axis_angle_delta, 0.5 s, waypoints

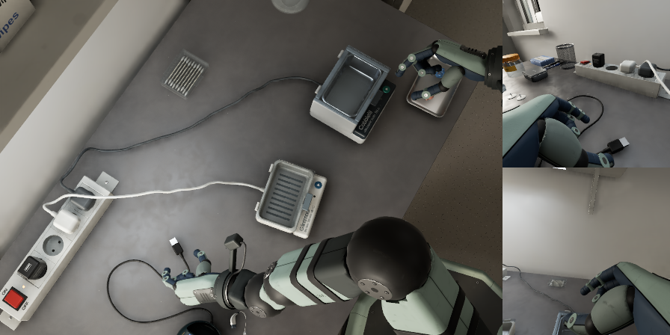R 535 166 237, -13 73 -67, 89 39 25, 19, tips 12 17 105, 13 62 106, 5 37 63, -8 34 56. L 351 600 52, 63 21 -75, 31 -95 0, 32, tips 13 -8 104, 13 -70 105, 5 -36 62, -8 -34 55. Camera 258 506 1037, 24 -7 -97, -23 -97 1

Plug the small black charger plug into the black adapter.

right position: 0.0 0.0 0.0; rotation: 0.82 0.57 0.01 0.1; gripper: 1.9; thumb: 0.0 0.0 0.0; index: 0.0 0.0 0.0; middle: 0.0 0.0 0.0; ring: 0.0 -0.1 0.0
left position: 1.8 0.5 -2.8; rotation: -0.07 0.04 1.00 1.5; gripper: 2.2; thumb: 0.0 -0.7 0.0; index: 0.0 0.8 0.0; middle: 0.0 0.0 0.0; ring: 0.0 0.0 0.0
